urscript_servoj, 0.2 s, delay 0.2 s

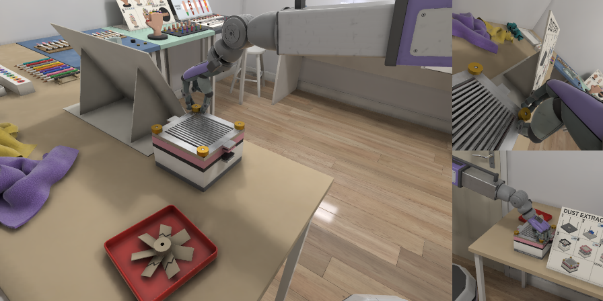R joints 4 80 167 4 -43 -7, 796 -26 877, 0 0 -100, 100 2 0, 23, tips 15 27 122, 24 64 123, 6 65 123, -9 31 78, -18 32 70. Torso joints 695. Base. Camera 391 517 1216, 40 -71 -58, -85 -52 5
servoj([0.0681, 1.3896, 0.167, 0.0759, -0.7483, -0.1244])
rq_move(192)
set_thumb([0.015, 0.027, 0.122])
set_index([0.024, 0.064, 0.123])
set_middle([0.006, 0.065, 0.123])
set_ring([-0.009, 0.031, 0.078])
set_little([-0.018, 0.032, 0.070])
set_torso([0.695])
set_base([0.000, 0.000, 0.0000])

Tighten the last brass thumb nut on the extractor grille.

servoj([0.0681, 1.3858, 0.167, 0.0784, -0.7403, -0.1287])
rq_move(249)
set_thumb([0.018, 0.055, 0.111])
set_index([0.022, 0.052, 0.119])
set_middle([0.006, 0.050, 0.117])
set_ring([-0.009, 0.030, 0.075])
set_little([-0.016, 0.031, 0.066])
